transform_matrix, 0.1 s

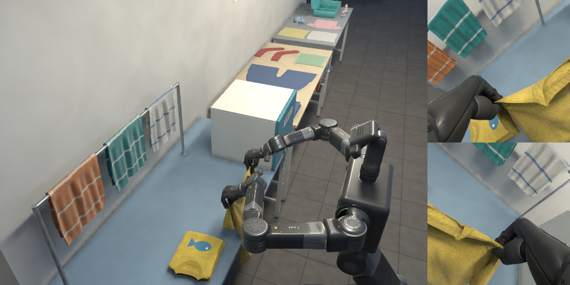R 539 -236 212, 12 0 -99, 99 4 12, 0, tips 15 40 124, 21 51 126, 4 48 126, -13 47 122, -28 49 109. L 539 38 213, 12 0 -99, -99 4 -12, 0, tips 12 -45 123, 22 -50 126, 2 -54 127, -13 -47 122, -28 -49 109. Base. Camera 82 1191 1439, 34 -74 -58, -91 -41 -2
right matrix: -0.042 0.992 0.122 0.539 0.999 0.042 0.005 -0.236 -0.001 0.122 -0.992 0.212; gripper: 0.000; thumb: 0.015 0.040 0.124; index: 0.021 0.051 0.126; middle: 0.004 0.048 0.126; ring: -0.013 0.047 0.122; little: -0.028 0.049 0.109
left matrix: -0.036 -0.992 0.122 0.539 -0.999 0.036 -0.004 0.038 -0.001 -0.122 -0.992 0.213; gripper: 0.000; thumb: 0.012 -0.045 0.123; index: 0.022 -0.050 0.126; middle: 0.002 -0.054 0.127; ring: -0.013 -0.047 0.122; little: -0.028 -0.049 0.109
base: 0.000 0.000 0.000

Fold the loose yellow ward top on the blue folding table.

right matrix: -0.034 0.990 0.137 0.563 0.999 0.033 0.008 -0.237 0.003 0.137 -0.991 0.205; thumb: 0.022 0.084 0.097; index: 0.018 0.023 0.112; middle: 0.005 0.035 0.118; little: -0.028 0.050 0.109
left matrix: -0.036 -0.990 0.133 0.562 -0.999 0.036 -0.003 0.038 -0.002 -0.133 -0.991 0.205; thumb: 0.021 -0.086 0.096; index: 0.018 -0.023 0.111; middle: 0.005 -0.036 0.118; ring: -0.013 -0.048 0.122; little: -0.027 -0.050 0.109
